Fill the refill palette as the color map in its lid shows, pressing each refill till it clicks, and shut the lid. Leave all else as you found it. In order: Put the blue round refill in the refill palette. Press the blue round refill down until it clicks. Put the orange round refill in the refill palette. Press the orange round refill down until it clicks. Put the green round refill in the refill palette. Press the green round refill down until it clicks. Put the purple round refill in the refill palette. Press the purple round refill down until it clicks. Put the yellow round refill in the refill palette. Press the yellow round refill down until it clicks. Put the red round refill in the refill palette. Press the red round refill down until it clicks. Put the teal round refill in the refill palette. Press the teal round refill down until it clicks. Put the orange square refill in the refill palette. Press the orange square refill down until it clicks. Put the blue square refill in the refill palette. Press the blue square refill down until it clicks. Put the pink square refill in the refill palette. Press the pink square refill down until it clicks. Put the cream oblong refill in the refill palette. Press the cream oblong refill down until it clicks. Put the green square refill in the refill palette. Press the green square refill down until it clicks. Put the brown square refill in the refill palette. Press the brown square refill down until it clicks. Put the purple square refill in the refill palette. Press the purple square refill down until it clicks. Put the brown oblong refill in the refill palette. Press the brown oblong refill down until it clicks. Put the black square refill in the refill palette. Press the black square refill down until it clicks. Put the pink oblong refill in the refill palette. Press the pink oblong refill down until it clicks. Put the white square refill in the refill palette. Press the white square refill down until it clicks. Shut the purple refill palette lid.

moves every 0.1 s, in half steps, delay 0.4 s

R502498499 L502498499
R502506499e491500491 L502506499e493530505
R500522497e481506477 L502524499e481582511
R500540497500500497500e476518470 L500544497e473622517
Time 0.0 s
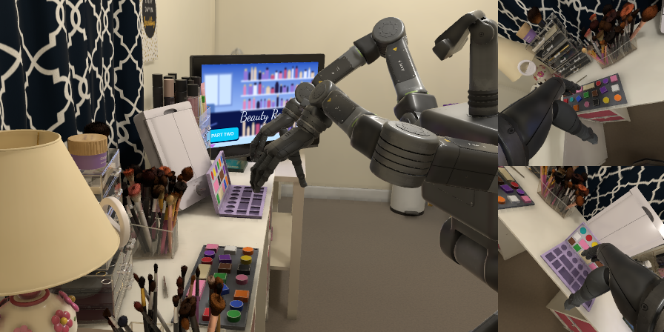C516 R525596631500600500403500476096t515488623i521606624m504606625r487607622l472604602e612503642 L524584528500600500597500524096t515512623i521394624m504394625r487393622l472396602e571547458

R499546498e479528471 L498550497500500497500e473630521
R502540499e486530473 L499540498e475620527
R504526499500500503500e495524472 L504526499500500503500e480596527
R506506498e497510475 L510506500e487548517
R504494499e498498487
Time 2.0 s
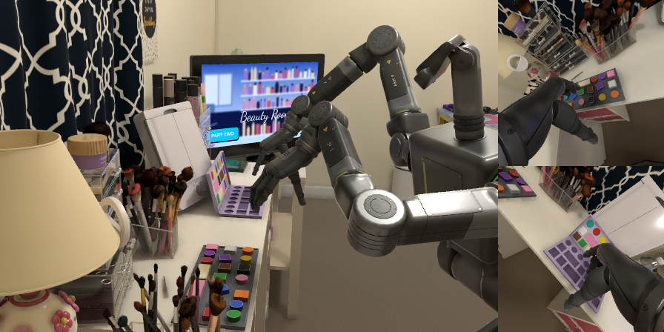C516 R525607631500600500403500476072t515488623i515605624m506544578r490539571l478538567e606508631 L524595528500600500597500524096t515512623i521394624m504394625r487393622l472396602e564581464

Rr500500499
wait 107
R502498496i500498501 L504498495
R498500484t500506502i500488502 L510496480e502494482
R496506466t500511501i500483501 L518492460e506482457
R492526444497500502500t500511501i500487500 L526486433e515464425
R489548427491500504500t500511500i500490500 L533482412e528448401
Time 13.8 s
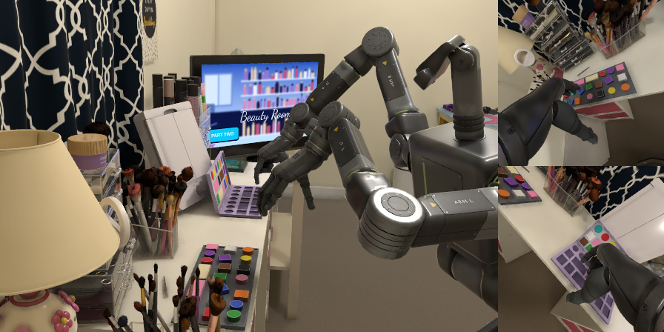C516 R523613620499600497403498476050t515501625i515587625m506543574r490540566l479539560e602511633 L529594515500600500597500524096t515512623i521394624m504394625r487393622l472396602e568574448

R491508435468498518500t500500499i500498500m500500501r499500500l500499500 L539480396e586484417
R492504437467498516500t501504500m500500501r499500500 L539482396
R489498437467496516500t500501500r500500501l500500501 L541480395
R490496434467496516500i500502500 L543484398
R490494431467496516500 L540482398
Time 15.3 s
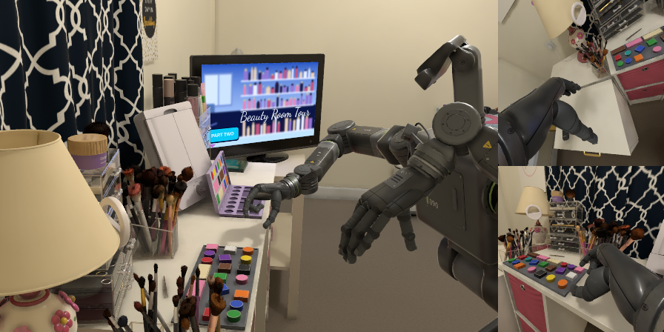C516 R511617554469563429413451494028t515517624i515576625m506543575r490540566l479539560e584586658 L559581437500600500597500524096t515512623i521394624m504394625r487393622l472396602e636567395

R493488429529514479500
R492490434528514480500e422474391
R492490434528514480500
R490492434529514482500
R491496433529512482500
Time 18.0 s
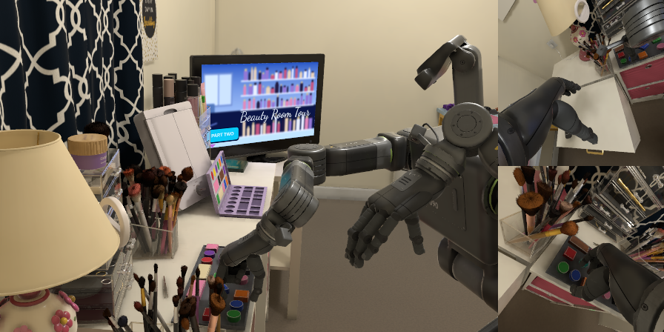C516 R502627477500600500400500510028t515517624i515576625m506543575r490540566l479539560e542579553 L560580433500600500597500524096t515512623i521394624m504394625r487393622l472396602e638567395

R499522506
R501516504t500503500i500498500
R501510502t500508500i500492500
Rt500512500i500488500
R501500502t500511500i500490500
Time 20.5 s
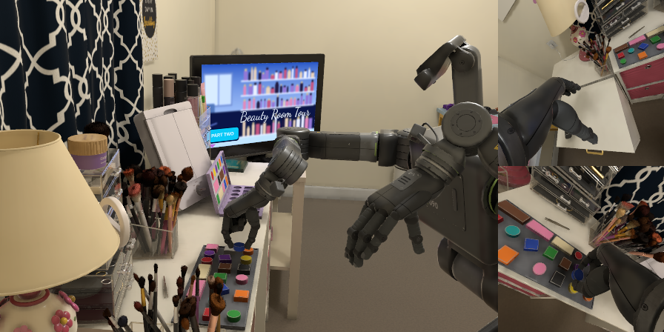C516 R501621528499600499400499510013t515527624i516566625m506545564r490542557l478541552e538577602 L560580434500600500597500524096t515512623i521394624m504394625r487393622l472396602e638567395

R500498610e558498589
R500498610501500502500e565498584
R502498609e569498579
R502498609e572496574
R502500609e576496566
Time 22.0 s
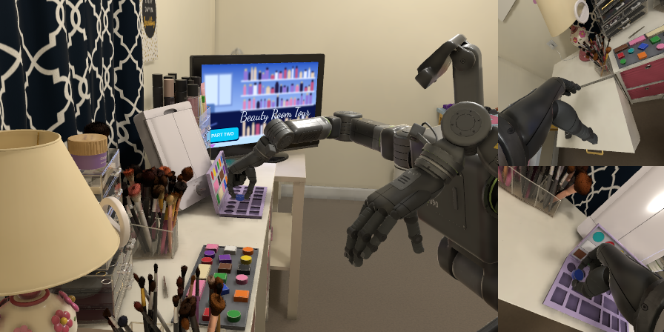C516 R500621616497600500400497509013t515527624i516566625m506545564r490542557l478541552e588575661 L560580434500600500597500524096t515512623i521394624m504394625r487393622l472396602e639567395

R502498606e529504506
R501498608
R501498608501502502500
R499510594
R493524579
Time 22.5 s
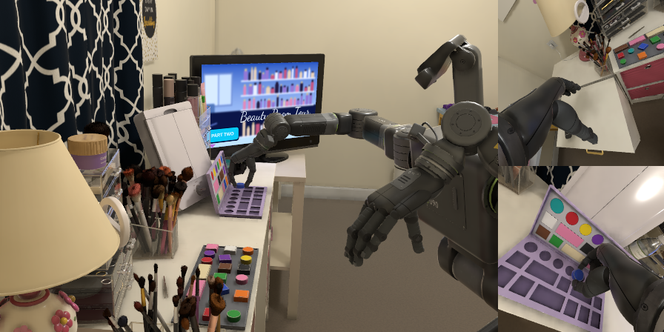C516 R500621642497600500400497509013t515527624i516566625m506545564r490542557l478541552e601573665 L560580434500600500597500524096t515512623i521394624m504394625r487393622l472396602e638567395

R489534547
R488534518
R492520503
hold
hold
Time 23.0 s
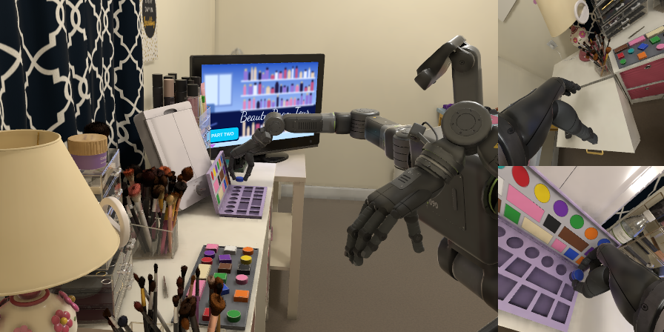C516 R499625670496600500401496510013t515527624i516566625m506545564r490542557l478541552e603573665 L560580434500600500597500524096t515512623i521394624m504394625r487393622l472396602e638567395

hold
hold
hold
R503496493
hold
hold
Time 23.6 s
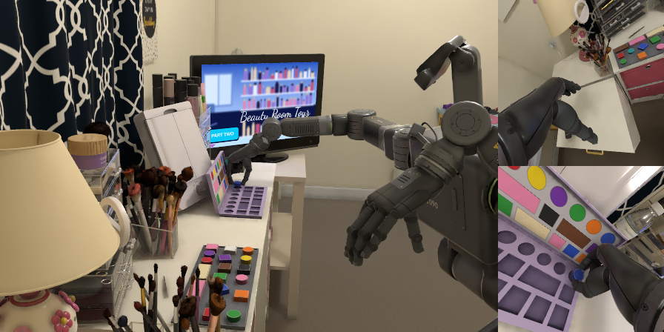C516 R497629671496600500401496510013t515527624i516566625m506545564r490542557l478541552e601574665 L560580434500600500597500524096t515512623i521394624m504394625r487393622l472396602e638567395

hold
R503500498
R503504498
R504504499
R503502498t499504499i500495499
Rt500501500i500498500
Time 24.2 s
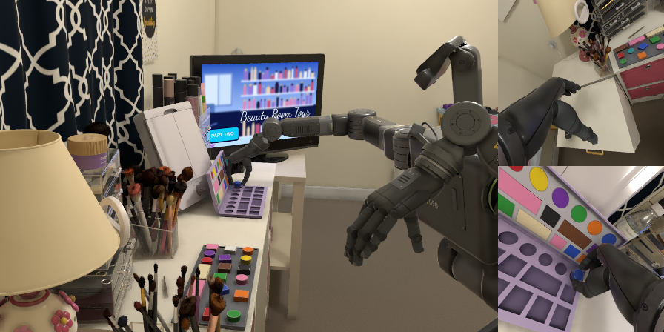C516 R497629670496600500401496510013t515527624i516566625m506545564r490542557l478541552e601574665 L560580434500600500597500524096t515512623i521394624m504394625r487393622l472396602e638567395

R502498499t500499500i500501500
Ri500501500
Rt500498500i500502500
hold
hold
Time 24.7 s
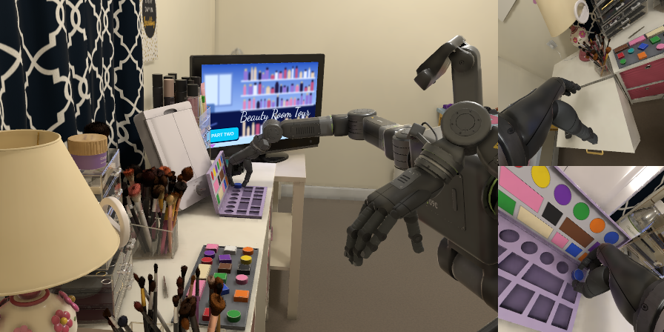C516 R498631670496600500401496510014t515527624i515566626m506545564r490542557l478541552e602574665 L560580434500600500597500524096t515512623i521394624m504394625r487393622l472396602e638567395

Ri500501500m500500501
Rm500499503r500500502l500500502
Rt500499500i500501500m500499506r500499504l501498503
Rm500500506l500499503
Rm500500502r501498504
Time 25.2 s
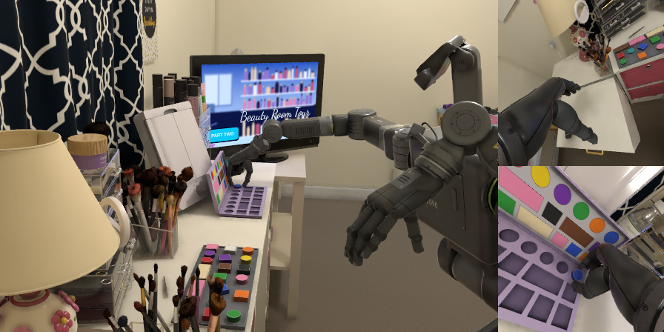C516 R498631670496600500401496510017t515525624i515569626m506545564r490542557l478541552e602574665 L560580434500600500597500524096t515512623i521394624m504394625r487393622l472396602e638567395

Rm500500502r501498503l500500502
R502496499m500500502r500499503
R502484499
R503474498m500500502l500500502
R518480497499498496500m500500502r500501501
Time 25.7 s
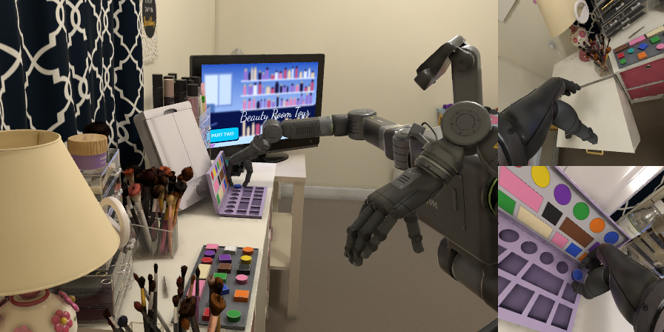C516 R498631670496600500401496510018t515524624i515570626m506544570r490540562l478540556e602574665 L560580434500600500597500524096t515512623i521394624m504394625r487393622l472396602e638567395

R531492495499498491500m500500502r500501501
R529502496500500493500r500501501l501500501
R519512496r500500501
R510522497
R506524498l500499501
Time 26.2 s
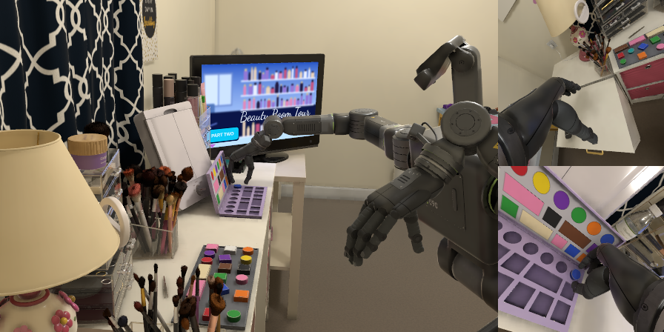C516 R500627670498600500400498509018t515524624i515570626m506543573r490540565l478540558e603574665 L560580434500600500597500524096t515512623i521394624m504394625r487393622l472396602e638567395

R506528498
R507532500
Ri500501500
hold
R506530501
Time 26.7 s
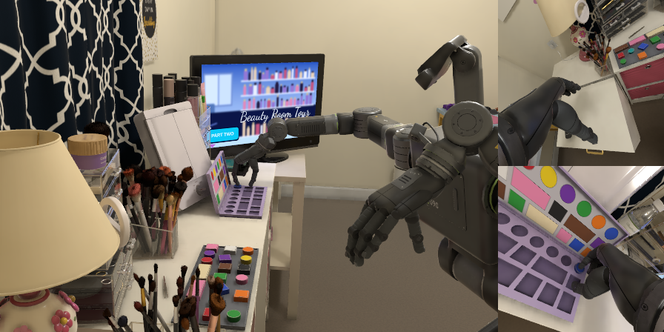C516 R503630669498600500400498510018t515524624i515570625m506543574r490540566l479539560e605573666 L560580434500600500597500524096t515512623i521394624m504394625r487393622l472396602e638567395

R506530501i500500501
R506526501
R503510500
R500488500t500495500i500505501
R497462485t500493500i500507501
R498442462
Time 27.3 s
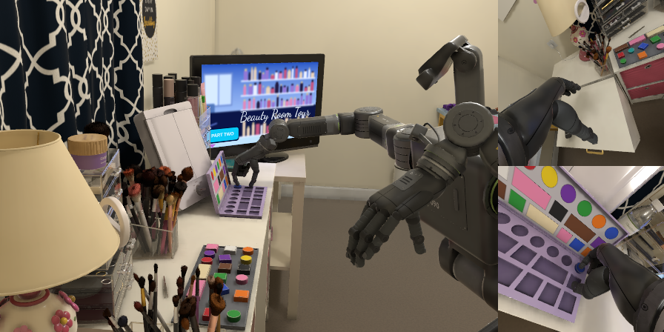C516 R503630669496600500401496510018t515524624i515570624m506544574r490540566l478539560e606573666 L560580434500600500597500524096t515512623i521394624m504394625r487393622l472396602e638567395

R504454426i500502500e501504502
R507476399e497504500
R505492386e487504499
R504498384499500498500
R504498384 L502500499
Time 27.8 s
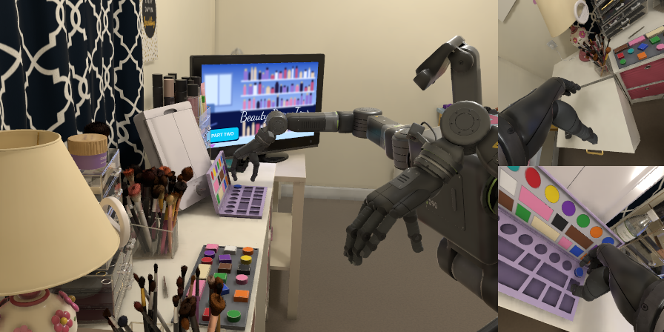C516 R503622664500600500400500510028t515518624i515578626m506544574r490540566l478539560e606573666 L560580434500600500597500524096t515512623i521394624m504394625r487393622l472396602e638567395

R504498384
R505498386
R505498383
R505498383
R505498386
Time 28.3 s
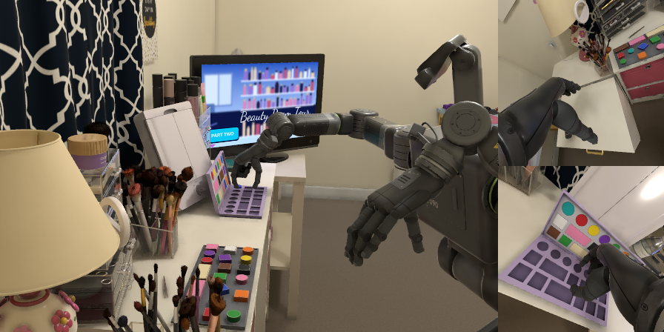C516 R504621637500600500400500510028t515517624i515577626m506544574r490540566l478539560e602574665 L560580434500600500597500524096t515512623i521394624m504394625r487393622l472396602e638567395

R505498386
R505498383e415506457
R505498386e415502450
R505496386e414504441
R506498385e414506434
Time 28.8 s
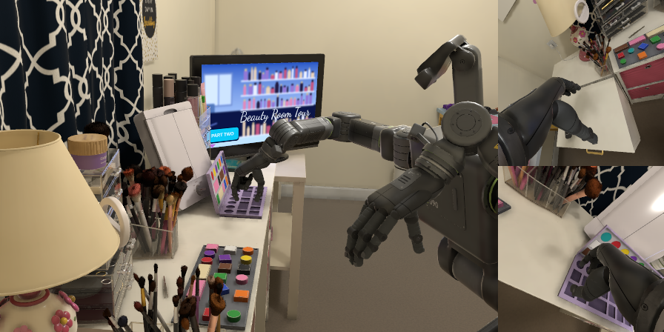C516 R506621603500600500400500510028t515517624i515577626m506544574r490540566l478539560e586575660 L560580434500600500597500524096t515512623i521394624m504394625r487393622l472396602e638567395

R506500385e414506421
R505498386e420504415
R506498388e427502407
R507502389e434506404
R506508398e445508409
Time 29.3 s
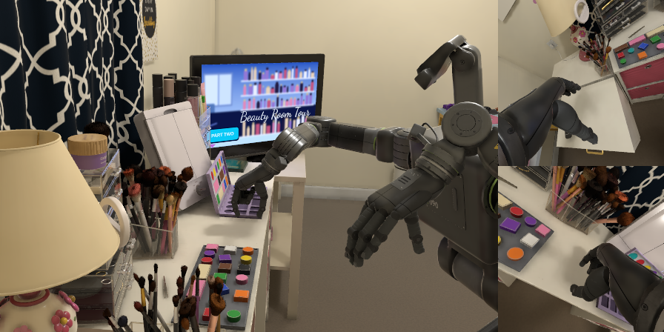C516 R507621575500600500400500510028t515517624i515577626m506544574r490540566l478539560e564577646 L560580434500600500597500524096t515512623i521394624m504394625r487393622l472396602e638567395

R503522432
R503532466
R503522490
hold
hold
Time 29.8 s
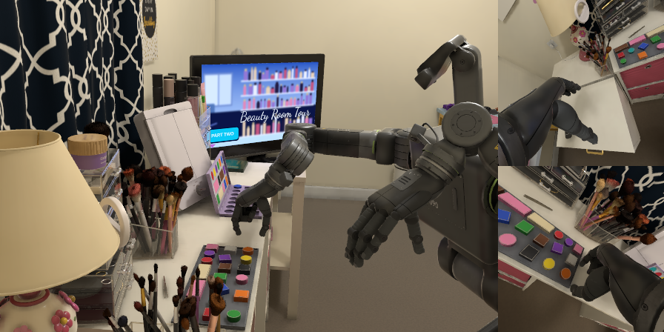C516 R508623543500600500400500510028t515517624i515577626m506544574r490540566l478539560e545578622 L560580434500600500597500524096t515512623i521394624m504394625r487393622l472396602e639567395

hold
hold
hold
R501500504
R499500506
hold
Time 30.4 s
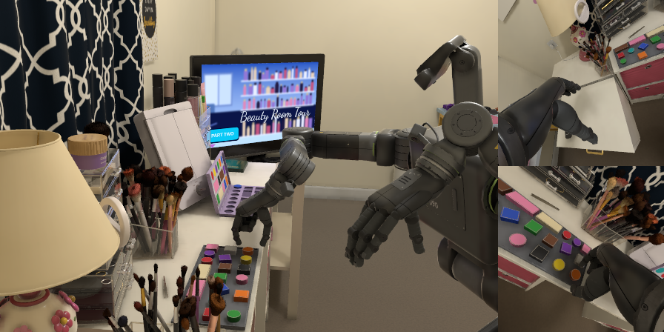C516 R508626541500600500400500510028t515517624i515577626m506544574r490540566l478539560e543581618 L560580434500600500597500524096t515512623i521394624m504394625r487393622l472396602e639567395

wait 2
R504508502
R504518502
R504522502
R501516502t500503500i500496499
R501510502t500509500i500490499
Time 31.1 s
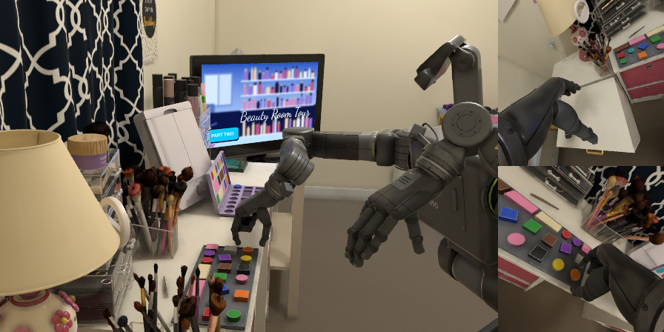C516 R508627541500600500400500510028t515517624i515577626m506544574r490540566l478539560e544581618 L560580434500600500597500524096t515512623i521394624m504394625r487393622l472396602e639567395

R501504502t500512500i500488500
Rt500501500i500499500
Rt501505499i501495499m500500498r500501498l501500498
Rt501507498i501493498m500500497r500500497
Rt501507499m500500497r500500497l501500497
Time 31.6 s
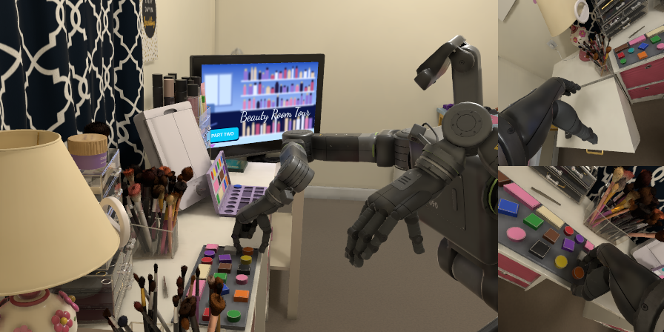C516 R508631542500600500400500510023t515520624i515573625m506543574r490540566l478539560e544583618 L560580434500600500597500524096t515512623i521394624m504394625r487393622l472396602e639567395

Rm500500497r500500497
Rm500500497r500500497l501500497
Rm500500497r500500497
Rt500506499m500500497r500500497l500500498
hold
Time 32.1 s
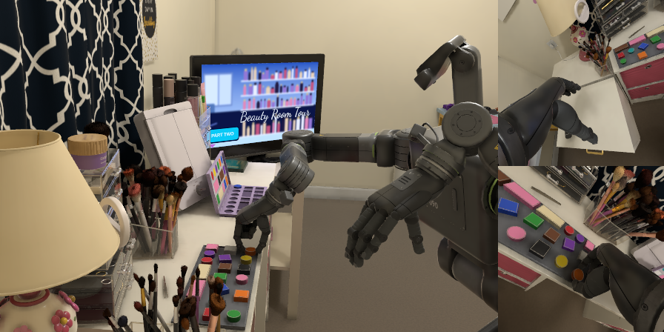C516 R508632542500600500400500510013t515527624i515566625m507544572r490540564l479539558e544583618 L560580434500600500597500524096t515512623i521394624m504394625r487393622l472396602e639567395

Rm500500497r500501498l500501498
hold
R501496502
R501478502i501494499m500501499r499501499l500501499
R500458507
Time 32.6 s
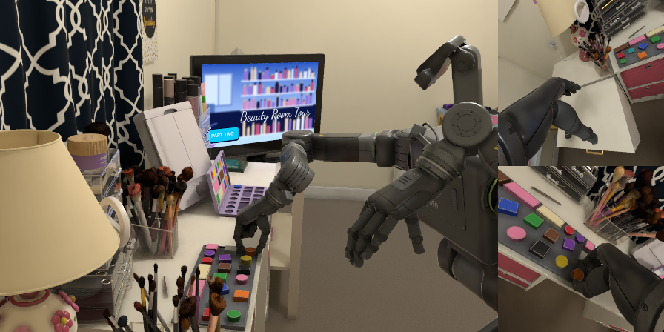C516 R508632542500600500400500510013t515527624i515566625m507544567r490540559l479539554e544583618 L560580434500600500597500524096t515512623i521394624m504394625r487393622l472396602e639567395

R499446533e511470526
R498452563e527470555
R496468587e542482573
R496488601e555494584
R495498607e565498584
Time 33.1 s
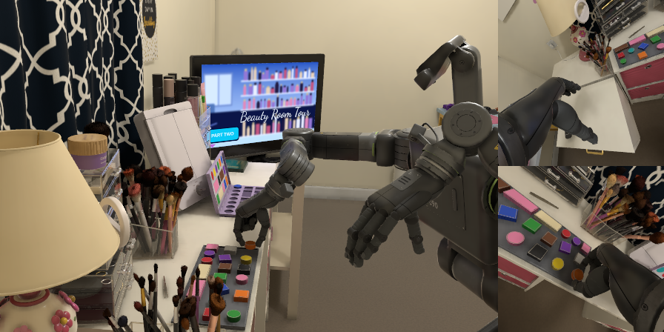C516 R508626543500600500400500510013t515527624i515566625m507545564r490541557l479541552e544582619 L560580434500600500597500524096t515512623i521394624m504394625r487393622l472396602e639567395

R493500608501500502500e571498582
R493498608e575496574
R495500607500500503500e576496566
R493498608e578494557
R493498608
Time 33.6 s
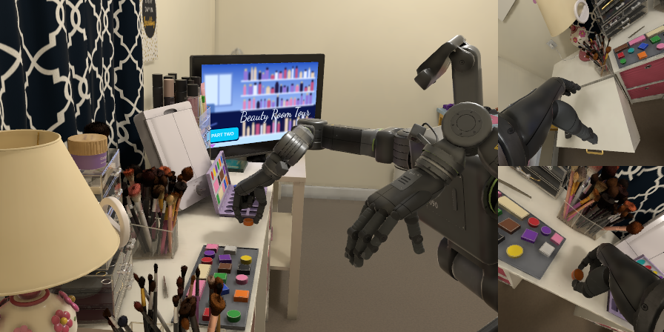C516 R507621564500600500400500510013t515527624i515566625m507545564r490541557l478541552e556577638 L560580434500600500597500524096t515512623i521394624m504394625r487393622l472396602e639567395

R493496608501500502500
R495500607501500502500
R495498607
R495498607500500503500
R495498607
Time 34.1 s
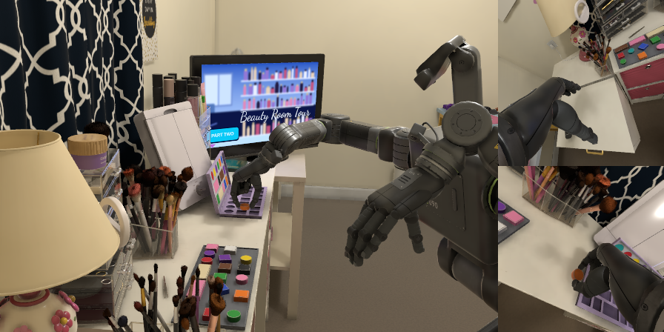C516 R504621596499600500400499509013t515527624i515566625m507545564r490541557l478541552e577576655 L560580434500600500597500524096t515512623i521394624m504394625r487393622l472396602e638567395

R495498607
R494496605501500502500
R494496605
R494498605501502502500
R493500603
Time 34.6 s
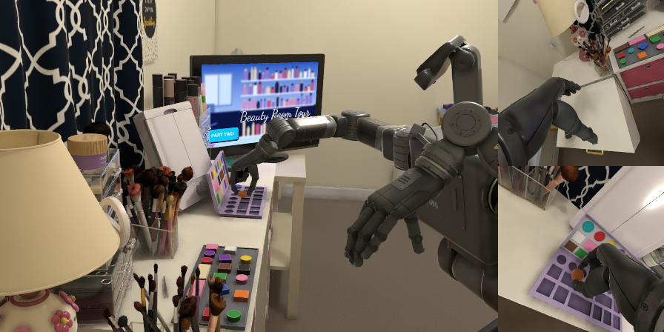C516 R502621622497600500400497509013t515527624i515566625m507545564r490541557l478541552e595575663 L560580434500600500597500524096t515512623i521394624m504394625r487393622l472396602e638567395

R492512592501500502500
R489526574
R487534544
R487532517
R494520502
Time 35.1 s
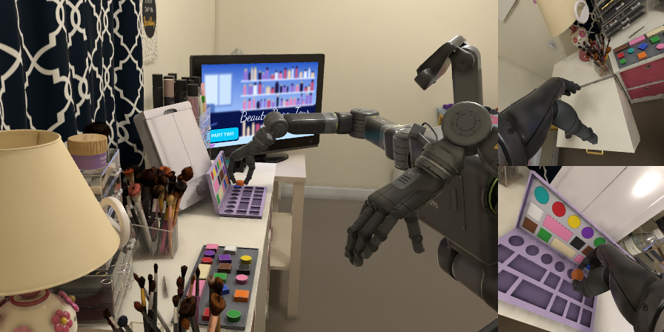C516 R500621650497600500401497510013t515527624i515566625m507545564r490541557l478541552e603573665 L560580434500600500597500524096t515512623i521394624m504394625r487393622l472396602e638567395

hold
hold
hold
hold
hold
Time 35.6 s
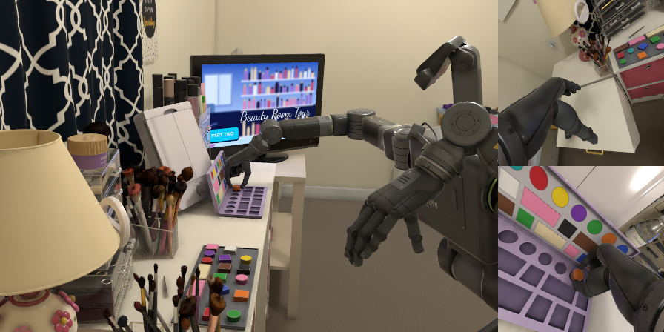C516 R497629661496600500401496510013t515527624i515566625m507545564r490541557l478541552e601574665 L560580434500600500597500524096t515512623i521394624m504394625r487393622l472396602e638567395

R502496496
hold
hold
R502496499
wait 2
R502500499
R503504500
R503504500
R501502502t500504499i501496499r500501500
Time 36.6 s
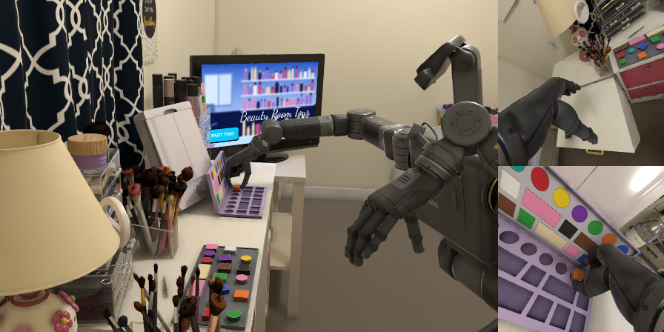C516 R497629661496600500401496510013t515527624i515566625m507545564r490541557l478541552e601574665 L560580434500600500597500524096t515512623i521394624m504394625r487393622l472396602e638567395

R502500499t500501500i500499500
Rt500499500i500501500r500499500
R502498499t500499500i500501500r500499500
Rt500498500i500502500
Rt500499500i500501500
